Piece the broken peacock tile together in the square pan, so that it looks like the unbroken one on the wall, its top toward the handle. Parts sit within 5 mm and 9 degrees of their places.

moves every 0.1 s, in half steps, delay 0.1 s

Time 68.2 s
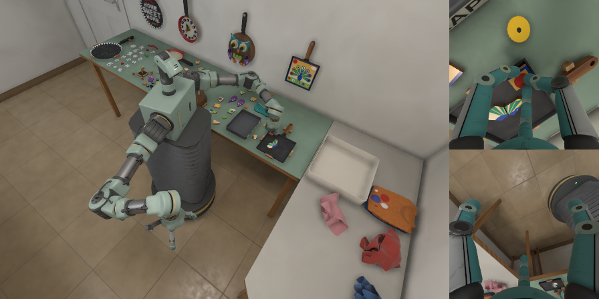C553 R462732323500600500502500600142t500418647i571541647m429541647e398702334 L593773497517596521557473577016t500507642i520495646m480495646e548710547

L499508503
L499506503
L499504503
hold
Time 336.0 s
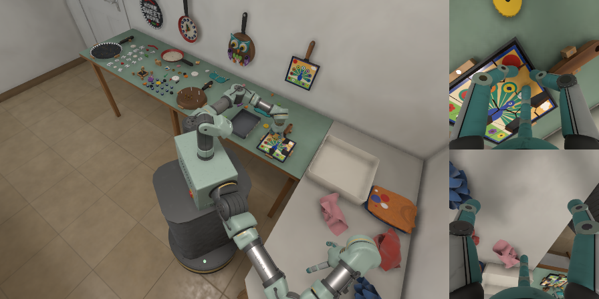C553 R612732289500600500431500573142t500418647i571541647m429541647e559703252 L600776491516597520557474578029t500522646i522492646m479491646e525705504

L496488500i501496500m498498500
L496478500i500497501
L497462502
L497446502i500501500
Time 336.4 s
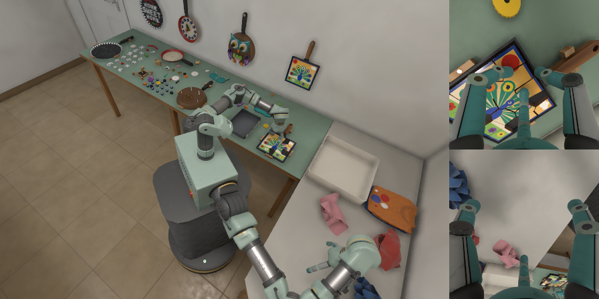C553 R612732289500600500431500573142t500418647i571541647m429541647e559703252 L600774491517597520557474578040t500528647i525486646m476486646e525704504

L494424501i500501500
L487408506
L472398512
L456402520
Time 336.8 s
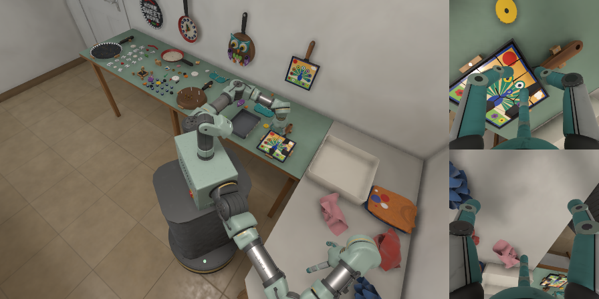C553 R612732289500600500431500573142t500418647i571541647m429541647e559703252 L599762492517597520558474578040t500528647i525486647m476486646e524697505

L439432527
L432464530
L436490529
L451496523
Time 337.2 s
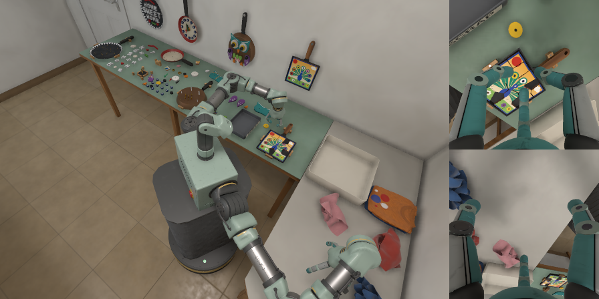C553 R612732289500600500431500573142t500418647i571541647m429541647e559703252 L590749496517597520557474578040t500528647i525486647m476486646e514689510

L471498513
hold
hold
hold
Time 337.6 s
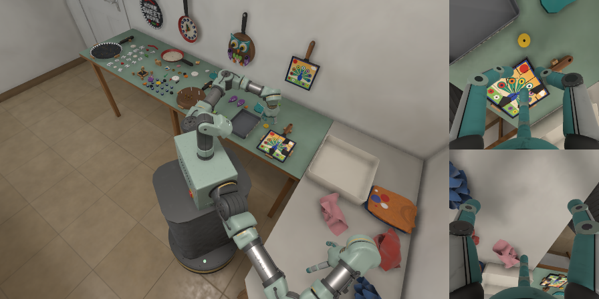C553 R612732289500600500431500573142t500418647i571541647m429541647e559703252 L584749499517597520557474578040t500528647i525486647m476486646e508689513

hold
Lt500501500m500500501
Lt500508502i506496502m493496503
Lt500525505i521487505m478488505
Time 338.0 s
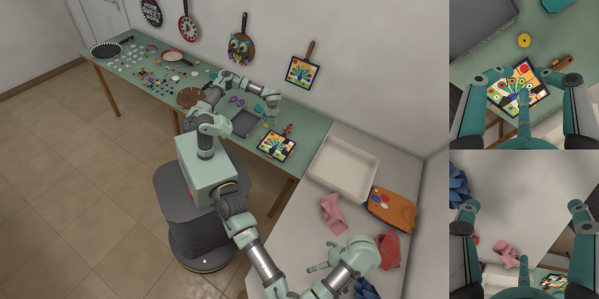C553 R612732289500600500431500573142t500418647i571541647m429541647e559703252 L584749499516597520557474578041t500528647i525486647m475485647e508689513

Lt500543502i536479502m464479502
Lt500543498i537479498m462478498
Lt500527496i528484495m473484495
Lt500514496m486492496
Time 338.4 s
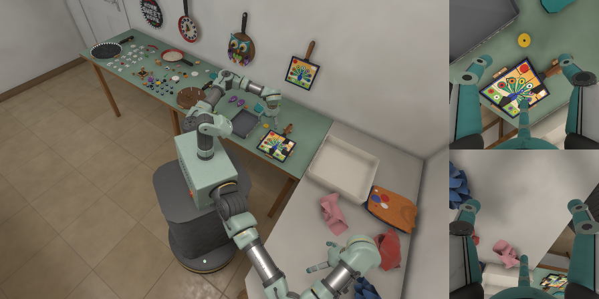C553 R612732289500600500431500573142t500418647i571541647m429541647e559703252 L584749499516597520557474578128t500574649i561465650m438464650e508689513

Lt500506498
Li502499499
hold
L495498503t500494500i496502500m503502500
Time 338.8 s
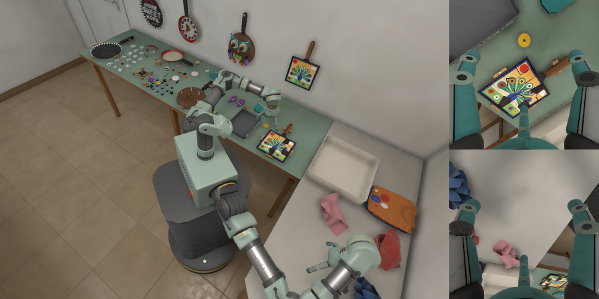C553 R612732289500600500431500573142t500418647i571541647m429541647e559703252 L584749499516597520557474578142t500583646i571459647m429459647e508689513

L482498509t500487500i490506500m510506500
L468498517498500501500t500488500i490506500
L448500527t500490499i491505499m508505499
L436500534498502504500t500494500i491505499m508505499
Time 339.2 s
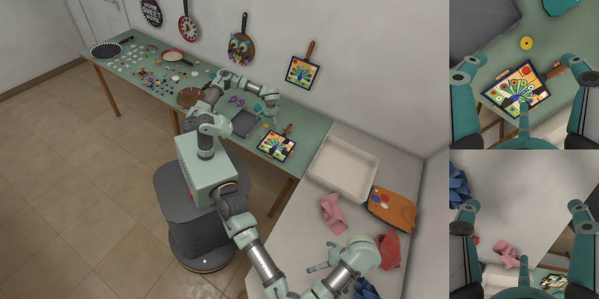C553 R612732289500600500431500573142t500418647i571541647m429541647e559703252 L581749500516597520558475578125t500570647i561465647m439465647e506689514

L427500537498502504500t500495500i490506500m509505500e435498523
L425500538496504505500t500495500i489506500m510506500e429498522
L423500539t500494500i489506500m510506500
L423502539496502505500t500493500i490506500m510506500
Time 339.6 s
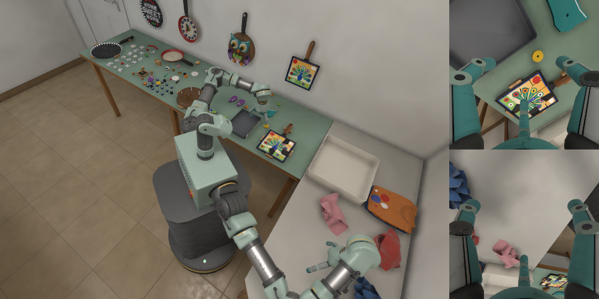C553 R612732289500600500431500573142t500418647i571541647m429541647e559703252 L566750508514597517560478577099t500562647i547472647m451472647e491689519

L425500538496502505500t500492500i490506498m510506500
L425500538496504505500t500491500i490506495m510506497
L425500538496504505500t500491500i490506491m510506493
L425500538496502505500t500491500i488507488m510506489
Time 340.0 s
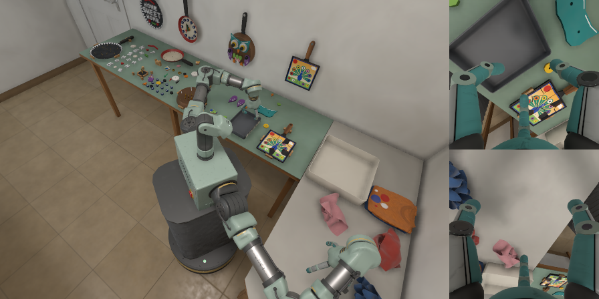C553 R612732289500600500431500573142t500418647i571541647m429541647e559703252 L553750515512598515562481576072t500551647i534480642m464479644e477691521

L425500538496502505500t500489496m510506489
L425502538495502503500t500488492i497502495m504502494
L425502538495504503500t500488489i498501499m503502497
L425500538496502505500t500489491i499501499m499499500
